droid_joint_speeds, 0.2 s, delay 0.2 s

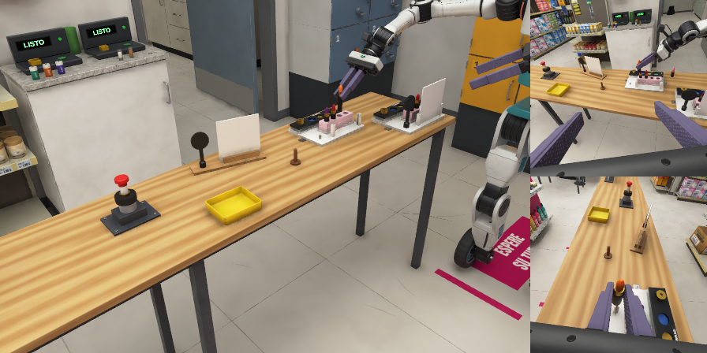R joints 55 77 -64 91 -120 36 29, 618 -507 972, 76 -6 -65, -7 -100 1, 19. L joints 64 23 -46 93 78 -63 165, 573 -57 1130, 32 -80 -50, -93 -37 0, 128. Torso joints 403. Base. Camera 1759 490 1531, -53 -68 -51, -77 64 -4

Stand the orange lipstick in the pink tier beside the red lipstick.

[-0.28, 0.37, -0.17, -0.12, 1.17, -0.55, -1.18, 0.89, 0.00, 0.00, 0.00, -0.01, 0.00, 0.00, 0.00, 0.00, 0.000, 0.000, 0.000, 0.00]
